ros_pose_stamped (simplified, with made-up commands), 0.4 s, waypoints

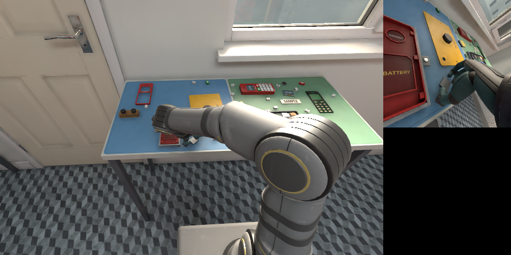R 428 125 800, 0 0 -100, 63 -78 0, 19, tips 14 17 90, 14 62 92, 5 36 62. Base. Head -3 48. Camera 18 155 1326, 67 -4 -74, -5 -100 0
pose: {position: {x: 0.4276, y: 0.1245, z: 0.8003}, orientation: {x: -0.943, y: -0.333, z: 0.002, w: 0.001}}
gripper: {position: 0.0191}
thumb: {thumb_x: 0.0143, thumb_y: 0.0174, thumb_z: 0.0902}
index: {index_x: 0.0139, index_y: 0.0618, index_z: 0.0916}
middle: {middle_x: 0.0051, middle_y: 0.0364, middle_z: 0.0619}
base: {forward: 0.0000, left: 0.0000, turn_left: 0.000}
head: {pan: -0.053, tilt: 0.839}

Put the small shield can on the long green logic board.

pose: {position: {x: 0.4280, y: 0.1251, z: 0.8006}, orientation: {x: -0.943, y: -0.333, z: 0.002, w: 0.001}}
gripper: {position: 0.0110}
thumb: {thumb_x: 0.0143, thumb_y: 0.0224, thumb_z: 0.0902}
index: {index_x: 0.0144, index_y: 0.0552, index_z: 0.0916}
middle: {middle_x: 0.0050, middle_y: 0.0372, middle_z: 0.0618}
base: {forward: 0.0001, left: 0.0001, turn_left: 0.000}
head: {pan: -0.056, tilt: 0.839}
